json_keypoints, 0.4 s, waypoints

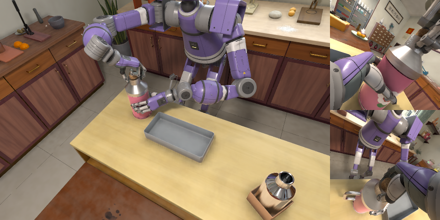R 488 -80 227, 0 1 -100, -83 56 1, 44, tips 17 17 124, 24 75 125, 6 76 125, -10 42 56. L 491 -71 97, 1 -94 -34, -100 2 -8, 95, tips 15 11 123, 21 -101 126, 5 -99 126, -12 -98 122. Base. Camera 1003 462 786, -54 -41 -73, -52 85 -10
{"right": {"points": [487.8, -81.3, 346.7, 514.0, -98.0, 226.5, 461.5, -62.2, 226.9], "thumb": [17.0, 17.0, 124.5], "index": [24.4, 75.2, 125.1], "middle": [6.4, 75.9, 125.3], "ring": [-9.8, 42.3, 56.1]}, "left": {"points": [490.0, 41.9, 137.1, 433.8, -70.1, 92.4, 548.6, -72.0, 101.1], "thumb": [15.2, 10.6, 123.5], "index": [21.4, -100.6, 125.7], "middle": [4.6, -98.6, 126.1], "ring": [-12.3, -98.4, 121.6]}, "base": [0.0, 0.0, 0.000]}

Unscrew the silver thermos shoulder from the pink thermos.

{"right": {"points": [486.4, -80.2, 349.2, 506.8, -93.4, 229.1, 465.5, -66.9, 229.2], "thumb": [14.8, 32.5, 121.4], "index": [23.3, 68.2, 123.7], "middle": [6.4, 68.9, 123.4], "ring": [-9.8, 43.2, 56.1]}, "left": {"points": [488.8, 40.0, 135.7, 440.8, -71.8, 89.8, 540.7, -73.2, 98.2], "thumb": [12.8, -33.2, 125.4], "index": [20.8, -69.5, 128.4], "middle": [4.2, -89.7, 126.3], "ring": [-12.3, -98.2, 121.6]}, "base": [0.2, -0.1, 0.000]}
